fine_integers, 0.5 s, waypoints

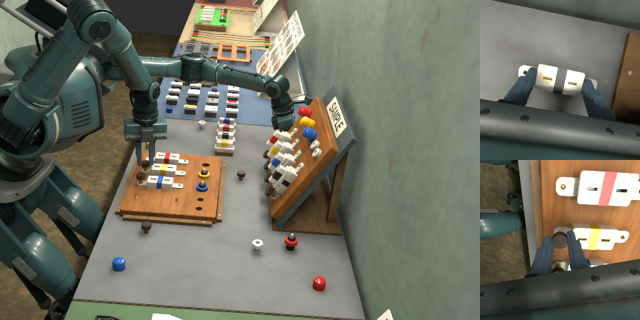R 282 3 858, 0 0 -100, 91 41 0, 22. L 681 297 824, 36 2 -93, 7 -100 0, 68. Base. Camera 696 -1318 1595, -10 88 -46, 98 15 8
28151,336,85787,17071,26370,17,2161,68104,29660,82388,-30744,-1165,-5815,6751,0,0,0

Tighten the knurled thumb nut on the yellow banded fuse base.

28150,335,85885,17356,26178,-7,3355,68133,29663,82396,-30749,-1182,-5805,5777,-17,8,0
